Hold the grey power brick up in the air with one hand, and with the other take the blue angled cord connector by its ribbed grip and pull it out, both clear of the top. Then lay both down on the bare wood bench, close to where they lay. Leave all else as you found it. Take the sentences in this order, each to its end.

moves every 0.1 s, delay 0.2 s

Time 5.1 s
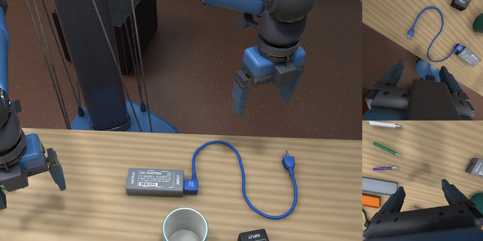C550 R434645329500600500593500537094e404593403 L541627370500600500407500464094e508591439

hold
B501504498
B505513494
B511525488
B516537483
B519546479
B522552475
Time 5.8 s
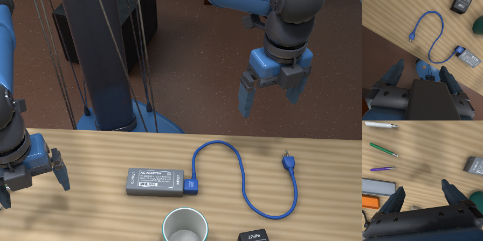C550 R437645329501600500594499534094e409593404 L545626367501600500406501466094e513591437

B524555473
B524555474
B522551476
L498499500 B519544478
B515536482
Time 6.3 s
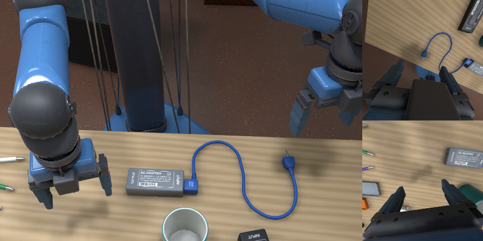C550 R457645328500600500597500525094e433593405 L569627355500600500403500475094e541591428

B511525488
B506513494
hold
hold
hold
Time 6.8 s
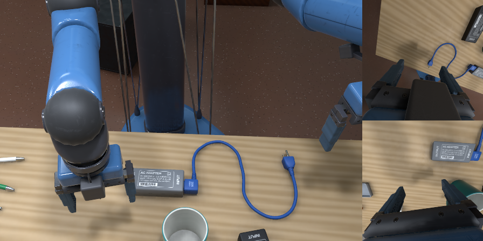C550 R467645326499600500598501520094e448593404 L579628348499600500402499480094e557591421

hold
hold
R503500500500501500478 L502501500500501501460
R502500502500504500500 L497500499499503501460
R502500504501507499500 L491499499497507502460
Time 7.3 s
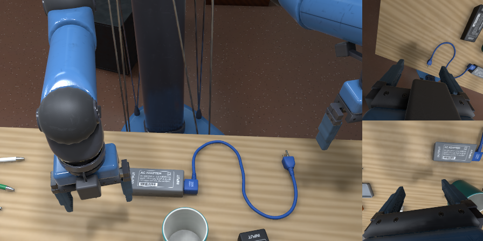C550 R465645326500600500598500520094e448593404 L578627348500600500402500480094e557591421

R504500505502510499500 L487499499495510504500
R506500506502512499500 L485499498494512505460
R507500507502515498500 L484500498494514505473
R508501507502516498500 L484501498494515505500
R509501507502516498500 L483501498493515506500
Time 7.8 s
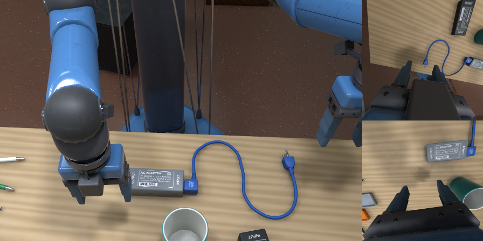C550 R468645328502600502600498502072e448593404 L572627347493600493400493497048e556592424

R509501507502517498500 L482500497493516506500
R508500507502517498500 L481499498493516506500
R508500507502516498500 L481499498493515506500
R508501507502516498500 L482500498493515506500
R508501507502517498500 L482500499494515506500
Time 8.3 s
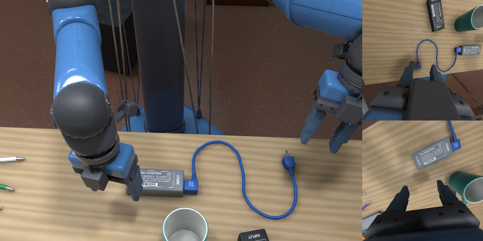C550 R473646332507600505595495470072e448594406 L562627346479597485406484529043e555594428

R509500507502517498500 L482500499494515506500
R509500507502516498500 L482499499493516506500
R508501506502516498500 L482499499493516506500
R508501506502517498500 L482499499493515506500
R508501507502517498500 L482499499493515506500
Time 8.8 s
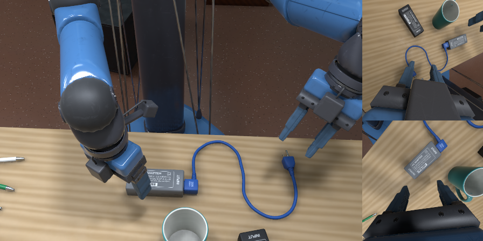C550 R477646336512599506581494441072e448595409 L552627345463591481421480557043e554595430

R508501508502516498500 L482499499493515506500
R508500507502516498500 L483499499493515506500
R509500506502516498500 L483499500494516506500
R509501507503516498500 L482499500494516506500
R508501507503517498500 L482499500493515506500
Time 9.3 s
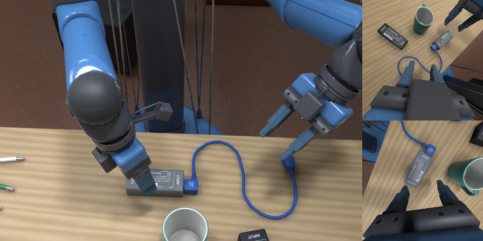C550 R482647340517598505558494419072e448596413 L542627344448584483443481580043e553595430

R508500506502517498500 L482499500493515505500
R508500506502516498500 L482499500493516505500
R508501507502516498500 L483499500493516506500
R508501506502516498500 L483499500494515506500
R507500505502515499500 L484499501494513505500
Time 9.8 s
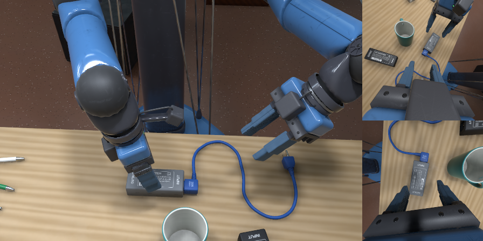C550 R487647343522597503529497404072e447597416 L532627344435576491472488595043e553594427

R506500505501513499500 L486500501494512505500
R506500505501511499500 L488499500495511504500
R505500504501510499500 L490499500496510503500
R504500503501508499500 L492499501497508503500
R503500502501506499500 L494500501498506503500
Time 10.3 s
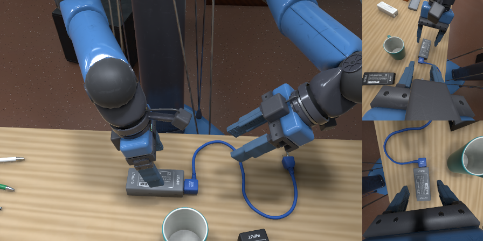C550 R490647346525597500503499400072e447598420 L524626344428569500497497600043e553592423

R501500501 L496500500
R500500501
hold
hold
hold
hold
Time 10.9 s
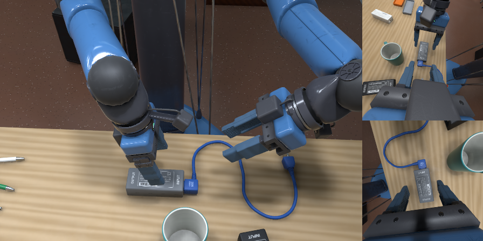C550 R491648347525597499496500400072e446598421 L522626344425567503504500600043e553591421

hold
R499500500
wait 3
R502511500
R504522500
R505525500
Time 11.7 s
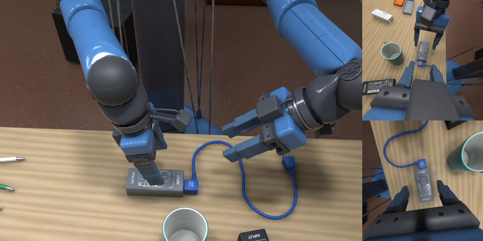C550 R491648347526597499496500400072e446598421 L522626344425567503504500600043e553591421

R505525500
R505522500
R504518500
R503514500
R502511500
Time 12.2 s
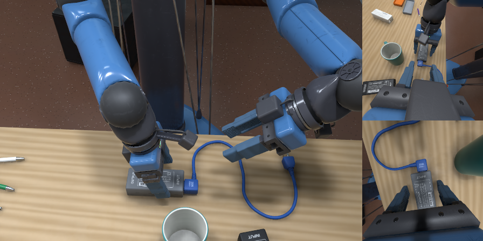C550 R494662347525597499496500400072e447598421 L522626344425567503504500600043e553591421

hold
R500501500
hold
R500500500
R500500500500500500460
R500499500500500500460
R500499500500500500460
hold
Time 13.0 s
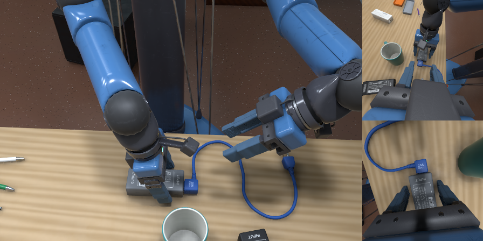C550 R495666347525597499496500400072e448597420 L522626344425567503504500600043e553591421

R500500500500500500460
R500500500500500500460
R500500500500500500490
R500500500500500500490
R500500500500500500490
hold
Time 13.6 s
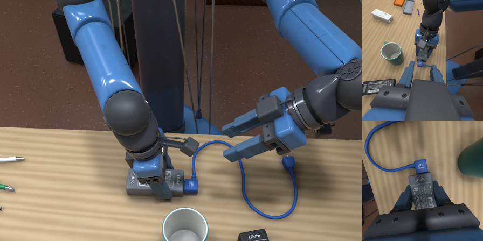C550 R495666347525597499496500400051e448597420 L522626344425567503504500600043e553591421

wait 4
R500492500 L497503500
R500483500 L493507500
R500475500 L490510501
R500471501 L489511501
R500471501 L489511501
R500473500 L490510501
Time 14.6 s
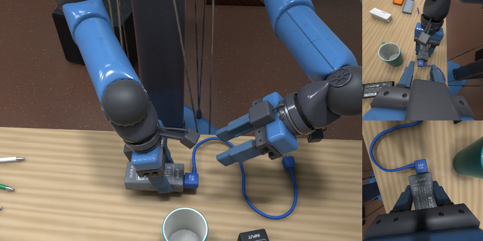C550 R494658347525597499496500400051e447598420 L519630344425567503504499600043e552592421

R500478500 L491509501
R501483500 L493507501
R501490500 L496504500
hold
hold
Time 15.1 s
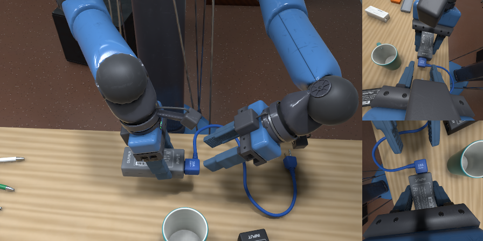C550 R495646347525597499496500400051e447597420 L514635345425567503504500600043e550592422

hold
hold
hold
L499499501
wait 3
L494505501
L488511501
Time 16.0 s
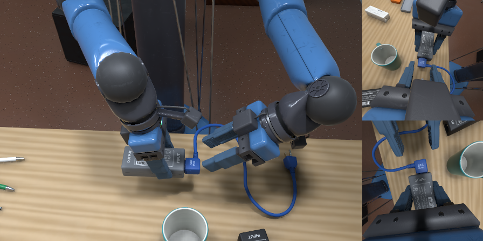C550 R495646347525597499496500400051e448597420 L514635345425567503504500600043e550592422

R499498500 L487512502
L488510501
L490508501
L492507501
L494506501
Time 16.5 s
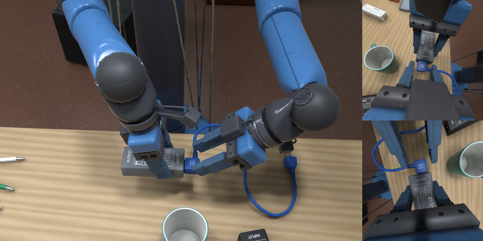C550 R494646347525597499496500400051e448597420 L508640345425567503504499600043e548592422

L495504501
R501498500500500499500 L497503501
hold
hold
hold
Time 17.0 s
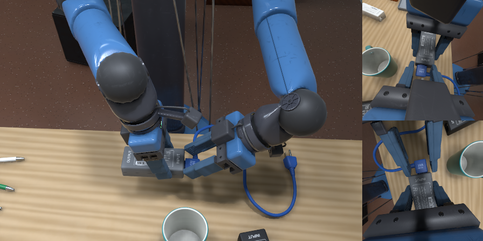C550 R495646347525597499496500400051e448597420 L505642345425566503504499600043e547592422

L500500500499500499460
L500500500499500499460
L500500501500500500460
L501500501500500500460
L501501501
hold
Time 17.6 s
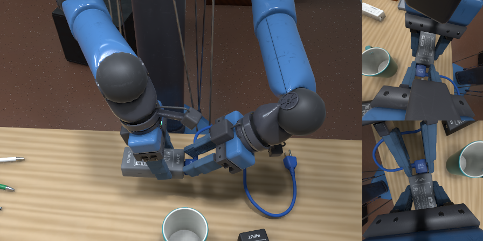C550 R495646347525597499496500400051e448597420 L505642345425567503504500600028e547592423

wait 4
L505501500500500497500
L510501500500500495500
L514502500500500494500
L517502500500500494500
L520502500
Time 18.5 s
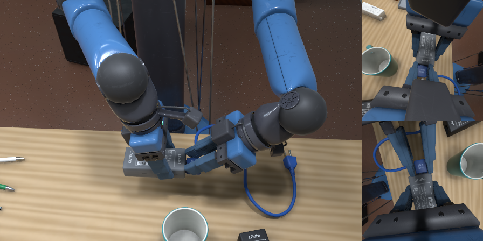C550 R496646347526596499497500400051e448597420 L506642345427568503504500600026e547592423

L522502500
L524502500
L515499500
L508499500
hold
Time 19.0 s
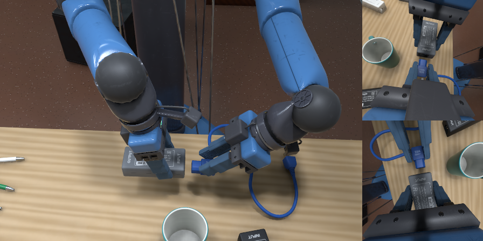C550 R495645347526597499496500400051e448597420 L514643345430571503504500600026e549592423

hold
L499500500
R499501501 L499501500
R498508501 L499509500
R496516500 L499518500500500499500
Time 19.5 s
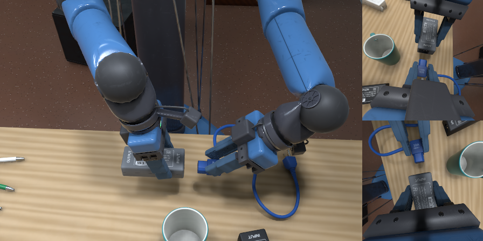C550 R495646347526597499496500400051e448597420 L516643345430572503504500600026e550592422

R494520500 L499521500
R494521500 L499521500
R494519501 L498520500500500499500
R495517501 L498518500
R496515501 L499516501
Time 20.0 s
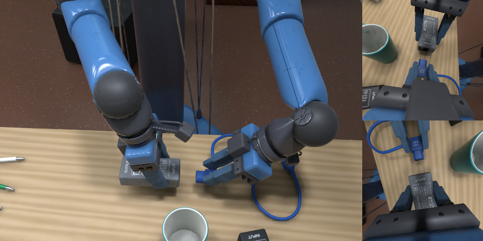C550 R492656347526597499496500400051e447598421 L515653345431572503504499600026e550591420

R496513500 L500514501
R496510500 L500511500
R497508500 L500509500500500499500
R498507501 L500508500
R499505501 L499506501
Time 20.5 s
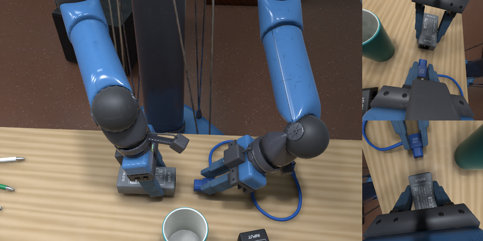C550 R490663347526597499496500400051e446598421 L514661345431573503504499600026e549590417

R499502501 L500503500
R499500500 L500501500
hold
hold
R500500500500500500519 L500501500500500500518
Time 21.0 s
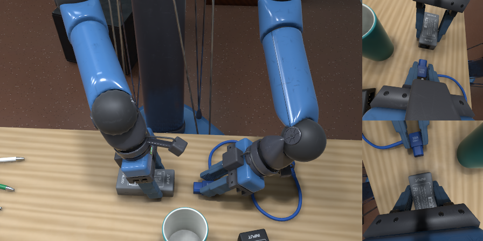C550 R489666347526597499496500400051e446598421 L514664345432573503504499600026e549589416

hold
hold
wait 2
L500499500
R500500500
hold
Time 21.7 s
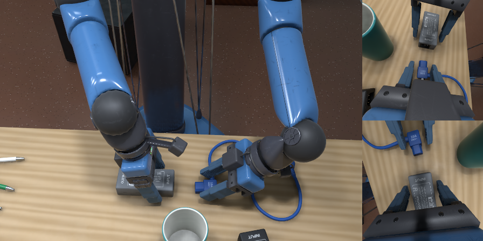C550 R489666347526597499496500400070e446598421 L514664345432573503504499600044e549589416

hold
hold
R499491500 L502491500
R498481500 L505481500
R496474501 L507474500
R496470501 L507469500
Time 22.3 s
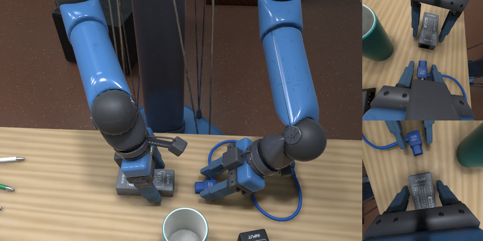C550 R489664347526597499496500400070e446598422 L514662345432573503504499600044e549590417

R496468501 L508468500
R496469500 L508470500
R496473500 L507472500
R496477500 L505476500
R497481500 L504481500
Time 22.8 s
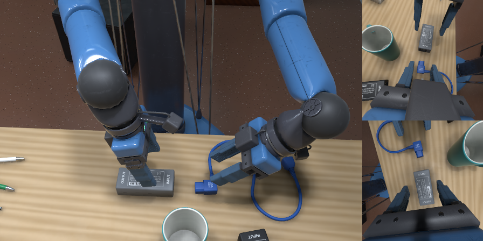C550 R487648347526597499496500400070e445598423 L519646345432573503504499600044e550592421

R498485500 L503485500
R499491500 L502491500
hold
L500499500
hold
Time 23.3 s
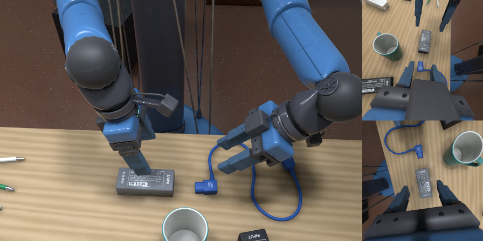C550 R485639347526597499496500400070e445598422 L521637345432573503504499600044e551592422

hold
L500500500
hold
hold
hold
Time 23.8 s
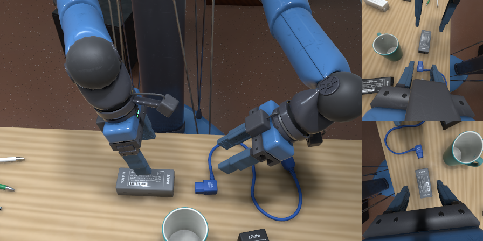C550 R486639347526597499496500400070e445598422 L521636344432573503504499600044e551592422

hold
hold
hold
hold
hold
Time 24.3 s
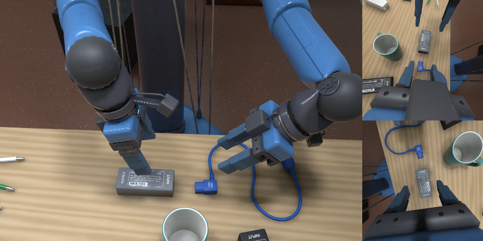C550 R486639347526597499496500400070e446598422 L521636344432573503504499600044e551592422

done
